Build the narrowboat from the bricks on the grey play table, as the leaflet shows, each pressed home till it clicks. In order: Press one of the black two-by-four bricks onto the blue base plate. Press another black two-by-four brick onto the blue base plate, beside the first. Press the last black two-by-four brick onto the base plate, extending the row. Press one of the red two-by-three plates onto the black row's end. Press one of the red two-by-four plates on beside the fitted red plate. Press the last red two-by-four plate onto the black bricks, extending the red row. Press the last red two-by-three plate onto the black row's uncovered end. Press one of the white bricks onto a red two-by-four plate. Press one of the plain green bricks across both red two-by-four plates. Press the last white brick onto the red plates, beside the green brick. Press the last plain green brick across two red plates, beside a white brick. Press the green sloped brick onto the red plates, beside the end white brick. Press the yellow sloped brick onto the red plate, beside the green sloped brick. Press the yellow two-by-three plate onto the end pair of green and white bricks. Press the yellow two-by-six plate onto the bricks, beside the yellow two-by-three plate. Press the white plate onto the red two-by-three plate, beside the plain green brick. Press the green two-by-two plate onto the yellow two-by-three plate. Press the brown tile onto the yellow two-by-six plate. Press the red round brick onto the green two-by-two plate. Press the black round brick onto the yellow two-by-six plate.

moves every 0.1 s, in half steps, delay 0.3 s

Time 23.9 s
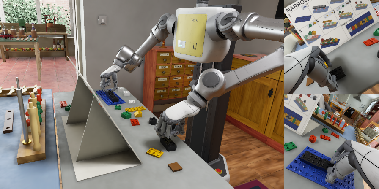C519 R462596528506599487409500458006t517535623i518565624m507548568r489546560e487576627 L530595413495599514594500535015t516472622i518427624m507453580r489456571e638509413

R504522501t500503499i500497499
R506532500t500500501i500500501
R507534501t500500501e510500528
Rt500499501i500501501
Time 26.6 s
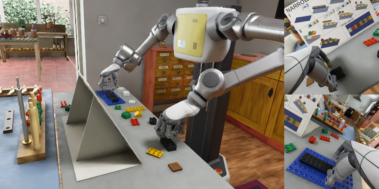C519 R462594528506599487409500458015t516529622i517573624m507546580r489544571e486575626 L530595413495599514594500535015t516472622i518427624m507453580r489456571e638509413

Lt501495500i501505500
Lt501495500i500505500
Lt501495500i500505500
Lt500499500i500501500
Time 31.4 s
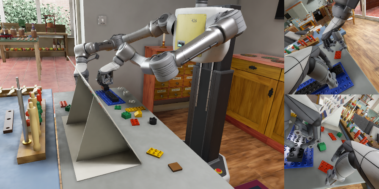C519 R426598544515599499493500400015t516529622i517573624m507546580r489544571e466541641 L454593544494599513589500545005t517465623i518434624m507452568r489453560e531548471

L508510491499494501500
L512516484499488501500
L510518485
L507514493
hold
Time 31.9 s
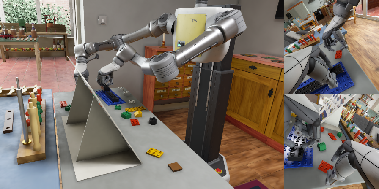C519 R426598544515599499493500400015t516529622i517573624m507546580r489544571e466540641 L455594543493599513588500548005t517465623i518434624m507452569r489454561e531549471

L503506500
L501506499
L503506497
L504510498
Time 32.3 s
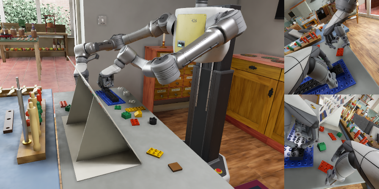C519 R426598544515599499493500400015t516529622i517573624m507546580r489544571e466540641 L455596542492599512587500550005t517465623i518434624m507452569r489454561e533551471

L506518500t500495498i501505498e489498525
L507526501t500498500i500502500
L507534501t500500501i500500501
L507532501t500501501i500499501
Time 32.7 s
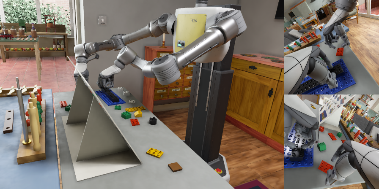C519 R426598544515599499493500400015t516529622i517573624m507546580r489544571e466540641 L455597542492599512587501550005t517465623i518434623m507452569r489454561e533551471

L507526501t500502501
L503514500t499503501i499499501
L501500499t499506502i499496502
L503496500t498510502i499492502m500501505r500501504
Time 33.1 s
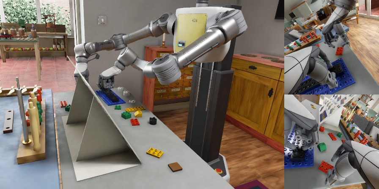C519 R426598544515599499493500400015t516529622i517573624m507546580r489544571e466540641 L456598542491599512587502550005t517464621i518432622m507452569r489454561e533551471

L504494498t498510501i498491501m500501508r500502507
L504494498i499494501m500501508r500502507
L504492498t500500499i500501500m500500506r500501505
L503488500t500497500r500500503
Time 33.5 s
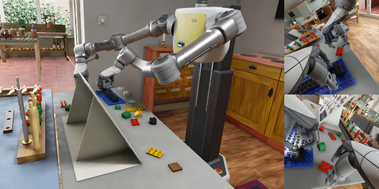C519 R426599544515599499493500400015t516529622i517573624m507546580r489544571e466541641 L455598542492599512587500550015t516471623i518427624m507453572r489455563e533551471

L503484500r500500502
L503488500t500498500m500500501
hold
hold
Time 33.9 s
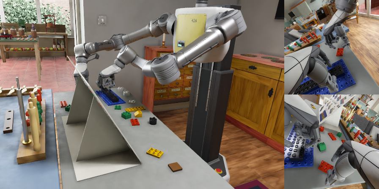C519 R426598544515599499493500400015t516529622i517573624m507546580r489544571e466540641 L455595542492599512587500550017t516473622i517426624m507453579r489456570e533551471

hold
R503516500
R503528500t500502500i500497500
R503524500t501505500i501494500
R504510498t501505500i501494500
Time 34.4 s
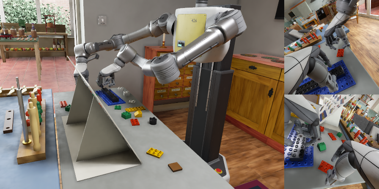C519 R426598544515599499493500400015t516529622i517573624m507546580r489544571e466540641 L455594542492599512587500550015t516472622i517427624m507453580r489456571e532550471

Rt501505500i501494500
Rt500501500i500494500
Ri500494500
Rt500504499i500498499
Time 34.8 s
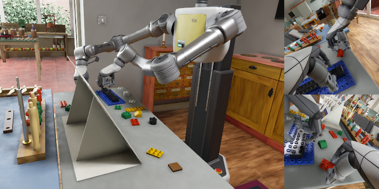C519 R426602544515599499493500400009t517532623i518568624m507546580r489544571e467542640 L455594542492599512587500550015t516472622i517427624m507453580r489456571e532550471

Rt501509497i501495497m500501498r500500498
Rt502514496i502491495m500500496r500500497
R504498498t501512496i502491495r500500497 L503498497
R504486498t501510497i501492496m500500497r500500497 L508490488
